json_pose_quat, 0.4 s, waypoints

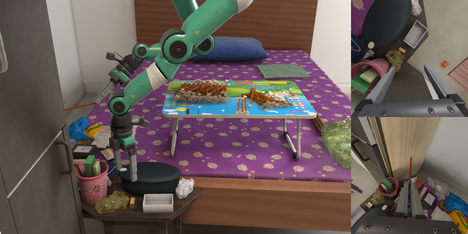R 273 -290 805, 74 -17 -65, -20 -98 3, 5. L 335 -24 648, 0 0 -100, 0 100 0, 80. Base. Camera 825 820 1281, -58 -70 -42, -76 65 -2
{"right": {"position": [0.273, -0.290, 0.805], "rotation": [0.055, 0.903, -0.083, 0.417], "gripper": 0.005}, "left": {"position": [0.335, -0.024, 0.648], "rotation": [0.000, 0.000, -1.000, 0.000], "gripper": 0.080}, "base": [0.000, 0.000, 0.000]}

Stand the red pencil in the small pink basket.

{"right": {"position": [0.264, -0.275, 0.799], "rotation": [0.162, 0.895, 0.185, 0.371], "gripper": 0.000}}
